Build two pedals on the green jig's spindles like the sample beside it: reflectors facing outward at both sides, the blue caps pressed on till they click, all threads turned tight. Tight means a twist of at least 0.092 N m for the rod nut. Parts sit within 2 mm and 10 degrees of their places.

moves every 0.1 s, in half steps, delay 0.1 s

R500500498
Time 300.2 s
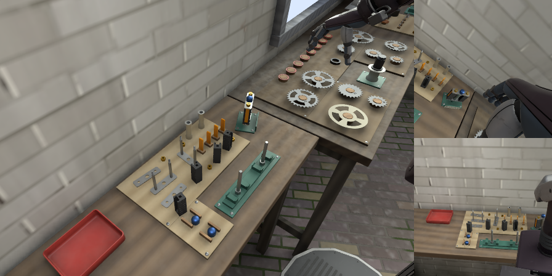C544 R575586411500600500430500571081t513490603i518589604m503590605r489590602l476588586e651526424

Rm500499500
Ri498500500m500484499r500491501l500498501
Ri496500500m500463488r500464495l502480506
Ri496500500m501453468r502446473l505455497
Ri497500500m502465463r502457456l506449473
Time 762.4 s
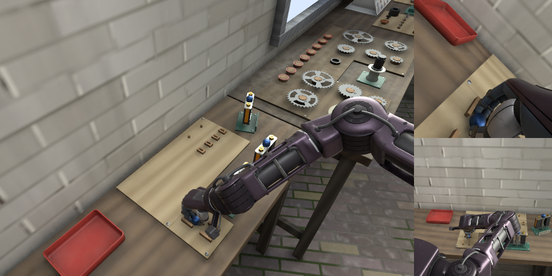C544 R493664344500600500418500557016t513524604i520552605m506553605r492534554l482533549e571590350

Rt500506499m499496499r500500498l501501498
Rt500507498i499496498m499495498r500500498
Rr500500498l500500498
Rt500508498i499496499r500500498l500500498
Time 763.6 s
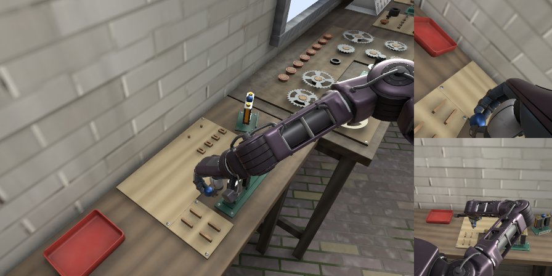C544 R504639352500600500419500559015t512524604i520551605m505553605r492535548l482535543e582573355

R597480570500506500500m500493497r500501499e606486520
R571510552t501511497
R538522527500502498500t501509498i500496499m500494498
R515516509t501508498i500497499m500495498
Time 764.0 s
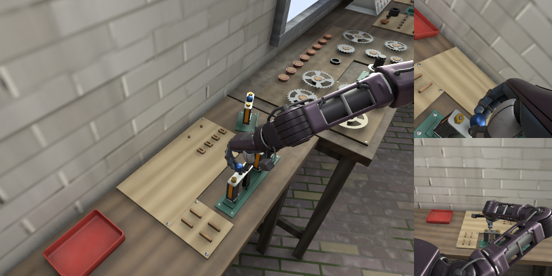C544 R521636364500600500421500562014t512524604i520551605m505552605r492536547l482535543e602570359

hold
Rt500508498
hold
hold
R500502498
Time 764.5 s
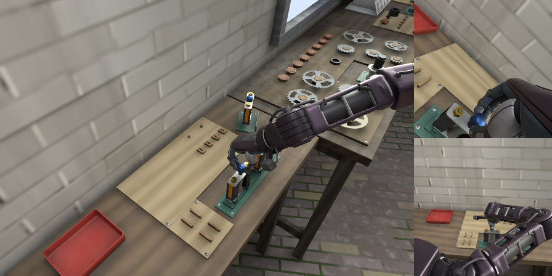C544 R522638365500600500422500562015t512524604i520551605m505552605r492536547l482535543e604571359

R499506496
R499508496
R499510496
R500510498
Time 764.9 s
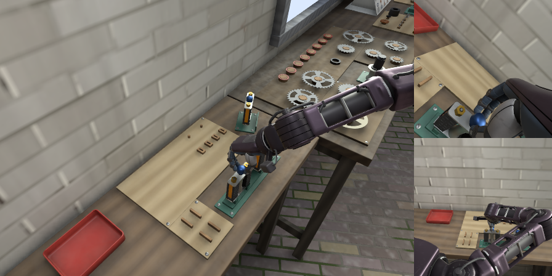C544 R522640365500600500421500562015t512524604i520551605m505552605r492536547l482535543e604572359

R500512498
R501512498
hold
R501502498502502500500
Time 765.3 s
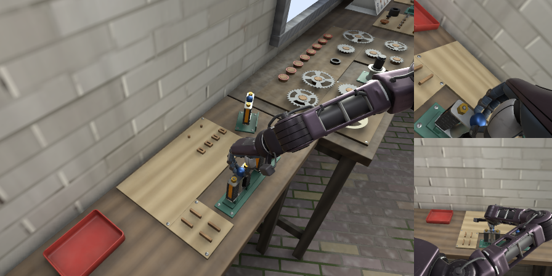C544 R522641365500600500421500562015t512524604i520551605m505552605r492536547l482535543e604574359

R500498498500500500500t501510497i499496499m500494497
R500498498500500500500
Rm500494498
hold
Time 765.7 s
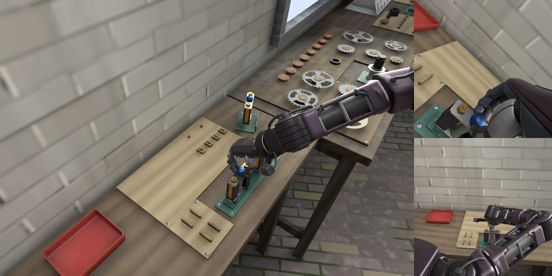C544 R522641365500600500422500562015t512524604i520551605m505552605r492536547l482535543e604574359

hold
hold
Rt500505499i500498500m500496499
Rt500501500i500499500m500499500
Rt500498500i500502500m500502500
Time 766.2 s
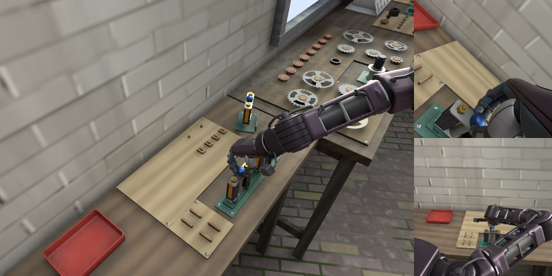C544 R522641365500600500422500562015t512524604i520551605m505553605r492536547l482535543e604574359

Rt500496500i500504500m500504500
Rt500496500i500505500m500505500
Ri500505500
Rt500499500i500504500r500498502l500500502
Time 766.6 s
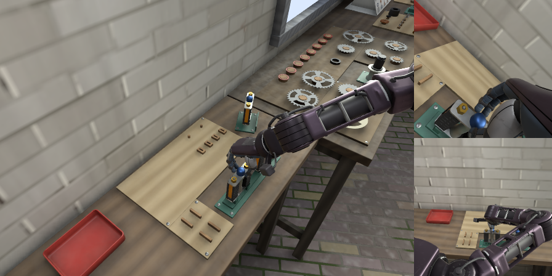C544 R522641365500600500422500562024t512520604i520555605m505557605r492536547l482535543e604574359

Rm500501500r500498505l500498504
R499494496m500501500r500499504l501497504
R499486496r500500506l501498504
R499478496r500500504l500500503
